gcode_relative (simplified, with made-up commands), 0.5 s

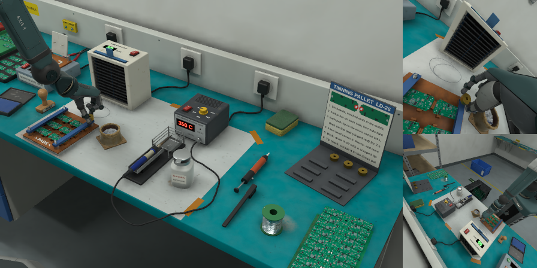R 468 172 48, 0 0 -100, 94 35 0, 2, tips 0 34 124, 30 58 125, 7 45 74. Base. Camera 365 -1133 917, 27 76 -60, 94 -34 0

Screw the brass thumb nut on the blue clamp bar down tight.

G91 G1 X0.0 Y0.0 Z0.0 A0.0 B0.0 C0.0 S0.0
M100 (thumb) 7.6 -0.3 -0.4
M100 (index) -5.2 0.2 -1.0
